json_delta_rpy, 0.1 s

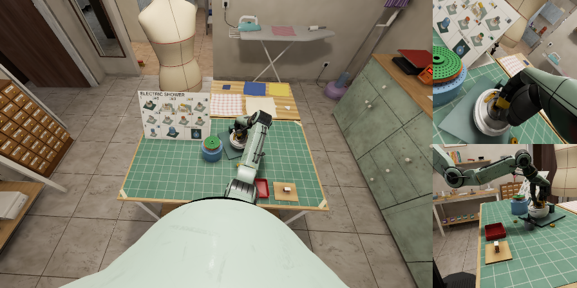R 734 -108 976, -1 0 -100, 93 36 -1, 25, tips 20 33 148, 31 77 150, 8 77 150, -13 49 79. Camera 102 3 1750, 58 3 -81, 5 -100 0

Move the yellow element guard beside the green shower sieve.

{"arm": {"grip": 0.15, "thumb": {"thumb_x": 0.1, "thumb_y": 1.9, "thumb_z": 0.0}, "index": {"index_x": 0.0, "index_y": -1.3, "index_z": 0.0}, "middle": {"middle_x": 0.2, "middle_y": -1.3, "middle_z": 0.1}}}
